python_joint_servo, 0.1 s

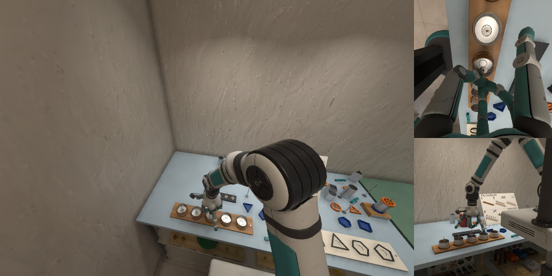R joints -36 24 124 0 31 85, 405 255 943, 0 0 -100, 67 -75 0, 0, tips 0 -6 132, 96 -31 143, 6 6 132, -5 5 133, -93 -30 143. Torso joints 748. Base. Camera 27 205 1709, 79 15 -59, 19 -98 0
arm.servo_j([-0.636, 0.427, 2.163, -0.003, 0.547, 1.480])
arm.gripper.move(0.000)
arm.move_thumb(0.000, -0.006, 0.132)
arm.move_index(0.096, -0.031, 0.143)
arm.move_middle(0.006, 0.006, 0.132)
arm.move_ring(-0.005, 0.005, 0.133)
arm.move_little(-0.093, -0.030, 0.143)
torso.move(0.748)
base.move(0.000, 0.000, 0.000)

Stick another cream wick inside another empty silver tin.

arm.move_thumb(0.000, -0.001, 0.128)
arm.move_index(0.100, -0.032, 0.140)
arm.move_middle(0.000, 0.002, 0.128)
arm.move_ring(0.000, 0.001, 0.128)
arm.move_little(-0.090, -0.029, 0.145)
